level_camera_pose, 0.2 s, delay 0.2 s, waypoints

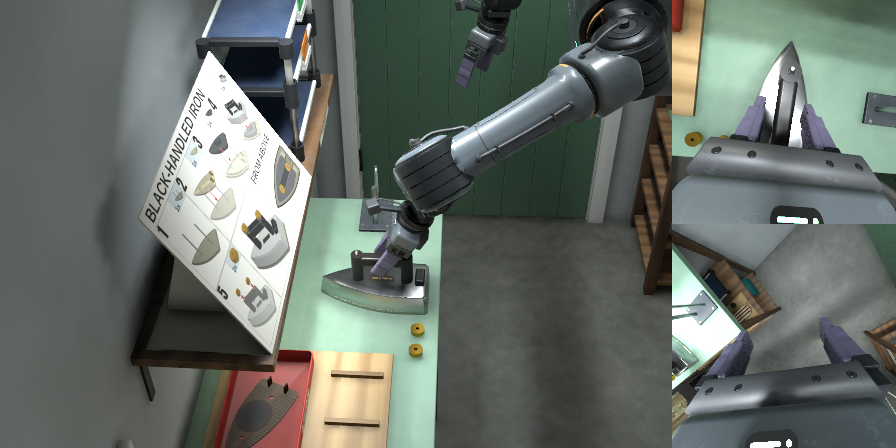R 247 1157 1823, -27 96 3, 55 13 83, 94. L 14 1281 1341, -49 87 7, 14 0 99, 50. Base. Camera 2178, -4 66 75, 100 6 0
R562789706473596503555513583094 L504820585451587507514500599050 B500500500

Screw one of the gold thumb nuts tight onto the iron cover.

L506808580466594504511500599042
